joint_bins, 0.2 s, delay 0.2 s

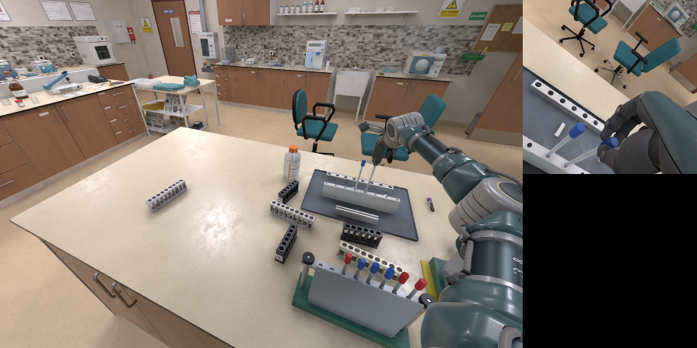R joints 77 77 -71 50 66 -56 28, 513 -750 227, 5 -4 -100, 62 -78 6, 4, tips 16 40 123, 21 58 123, 3 60 122, -10 40 66, -21 39 59. Torso joints 896. Base. Head -29 35. Camera 131 -51 653, 71 -39 -58, -48 -88 0

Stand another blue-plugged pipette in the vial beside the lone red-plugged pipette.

145 124 136 120 119 112 115 0 128 128 128 128 128 128 128 128 128 128 128 128 128 128 128 128 128 128 128 128 128
